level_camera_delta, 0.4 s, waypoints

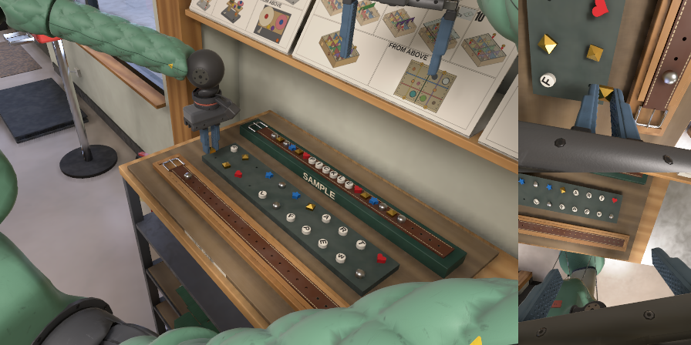R 179 223 572, 0 100 0, 88 0 -47, 110. L -117 605 927, 1 100 0, -82 1 -58, 16. Camera 683, 1 59 80, 100 -1 0

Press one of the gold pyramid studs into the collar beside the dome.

R500500500500500500500 L475497437499497500484
